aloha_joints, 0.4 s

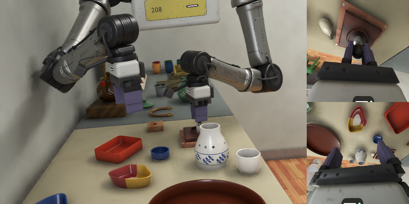R joints 43 25 -43 101 49 -113 119, 514 -154 210, 1 2 -100, -94 -35 -1, 94. L joints 5 13 -52 122 13 -115 160, 265 38 77, 0 0 -100, -98 -22 0, 26. Torso joints 429. Base. Camera 1337 -61 424, -97 -4 -26, -1 99 -10
[0.092, 0.223, -0.901, 2.138, 0.231, -2.007, 2.796, 0.27, 0.748, 0.430, -0.746, 1.762, 0.860, -1.979, 2.071, 1.00, 0.429, 0.000, 0.000, 0.000]

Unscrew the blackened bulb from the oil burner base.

[0.093, 0.224, -0.902, 2.138, 0.232, -2.008, 2.794, 0.43, 0.748, 0.430, -0.746, 1.762, 0.860, -1.979, 2.071, 1.00, 0.429, 0.000, 0.000, 0.000]
